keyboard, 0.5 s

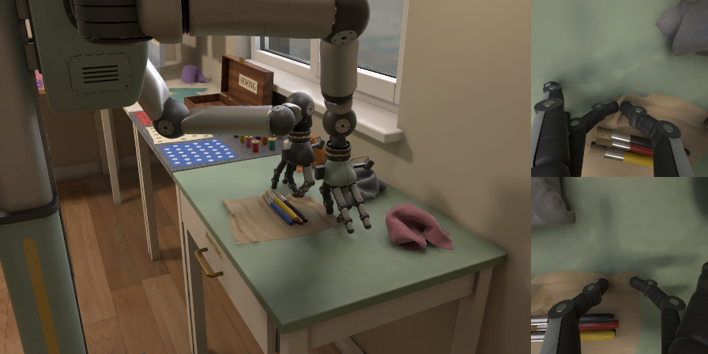R 165 545 1058, 0 100 2, 41 1 -91, 28, tips 0 -24 145, 23 103 129, 0 22 146, -23 103 129. L 84 551 1201, 0 100 -2, 61 -2 -79, 0, tips 0 10 143, 23 -84 143, 0 -7 144, -23 -77 145. Base. Camera 1327, 0 39 92, 100 1 0

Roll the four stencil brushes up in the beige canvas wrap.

R> a1 f7
